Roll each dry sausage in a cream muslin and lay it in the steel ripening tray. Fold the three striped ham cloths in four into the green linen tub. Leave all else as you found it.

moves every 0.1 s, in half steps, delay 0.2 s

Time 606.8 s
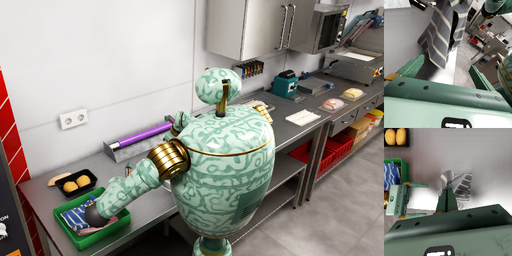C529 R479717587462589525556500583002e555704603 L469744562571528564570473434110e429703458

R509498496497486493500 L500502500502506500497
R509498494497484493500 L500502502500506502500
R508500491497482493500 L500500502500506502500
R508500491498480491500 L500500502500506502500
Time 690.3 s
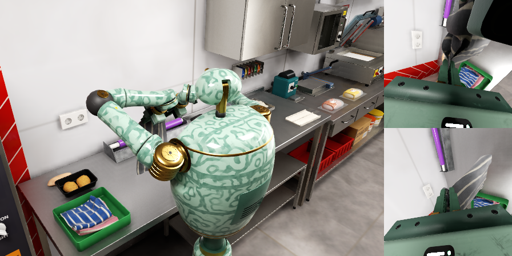C529 R476672595447570547548571448008e551651622 L454672575446570546548571448004e428618505

hold
hold
hold
L502498498502500502500
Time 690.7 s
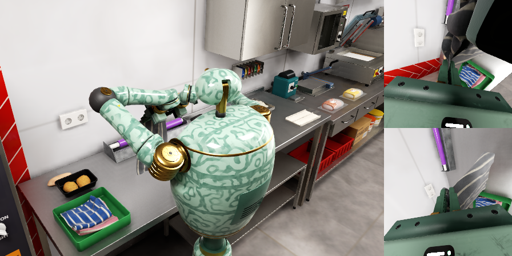C529 R476672595446569548546572448008e551651622 L454671575443569545547572449004e430617507

hold
L500500498500500500500
hold
hold
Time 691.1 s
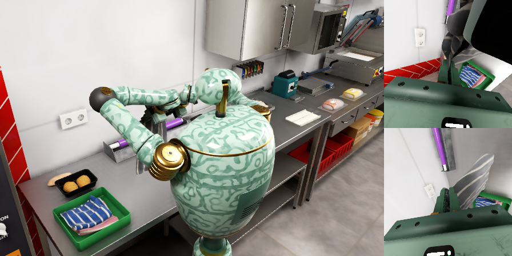C529 R476672595446569548546572448008e551651622 L454671575443568545546573449004e430616507

hold
hold
hold
hold
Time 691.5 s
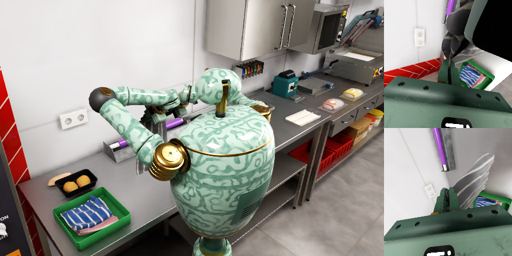C529 R476672595446569548546572448008e551651622 L454671575443569545547572449004e430617507

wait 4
B500500501
B500501508
B499503522
B497505539
B496507554
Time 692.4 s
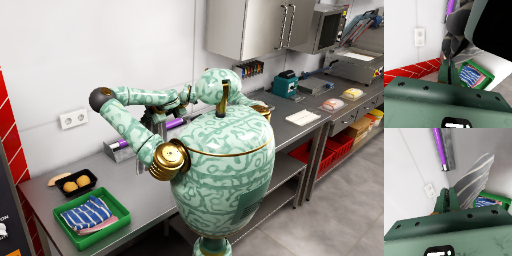C529 R476672595445569548547572449008e550651622 L454671575443569544547572449004e430617506

B496508563
B496508570
B495508573
B495509571
